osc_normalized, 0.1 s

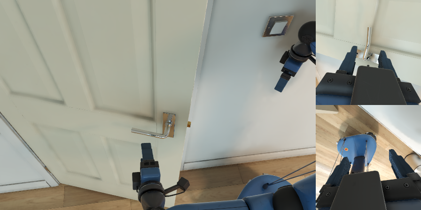R 346 -216 1011, 0 0 -100, 0 -100 0, 94. L 556 367 1054, 68 -66 -33, 16 -30 94, 52. Camera 311 624 1794, 36 -46 -81, -79 -61 0

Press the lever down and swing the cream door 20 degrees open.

done
